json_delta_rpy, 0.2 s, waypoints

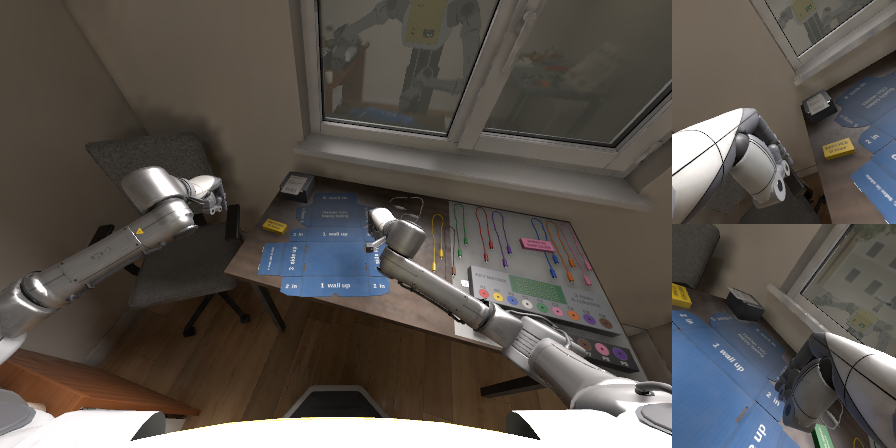R 635 -121 95, 28 6 -96, 93 20 29, 0, tips 22 48 87, 19 51 134, 7 47 81, -11 43 72. L 619 335 224, 16 0 -99, -99 6 -16, 0, tips 23 -48 87, 19 -52 134, 7 -47 81, -11 -44 71. Base. Head 0 49. Camera 133 1 707, 66 0 -75, 0 -100 0

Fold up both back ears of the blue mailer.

{"right": {"position": {"x": 14.2, "y": -15.6, "z": -11.9}, "rotation": {"roll": 0.0, "pitch": -0.4, "yaw": -3.0}, "thumb": {"thumb_x": -0.1, "thumb_y": 0.0, "thumb_z": 0.3}, "index": {"index_x": -0.4, "index_y": 0.7, "index_z": -0.1}, "middle": {"middle_x": -0.2, "middle_y": -0.4, "middle_z": 0.5}, "ring": {"ring_x": 0.0, "ring_y": 0.0, "ring_z": -0.1}}, "left": {"position": {"x": 16.7, "y": -34.4, "z": -43.1}, "rotation": {"roll": -0.6, "pitch": -1.9, "yaw": 1.0}, "thumb": {"thumb_x": 0.4, "thumb_y": 0.0, "thumb_z": -0.3}, "index": {"index_x": -0.1, "index_y": 0.2, "index_z": 0.3}, "middle": {"middle_x": 0.2, "middle_y": -0.4, "middle_z": 0.7}, "ring": {"ring_x": 0.0, "ring_y": 0.0, "ring_z": -0.1}}, "base": {"forward": 0.0, "left": -0.1, "turn_left": 0.0}, "head": {"pan": 0.1, "tilt": 0.0}}
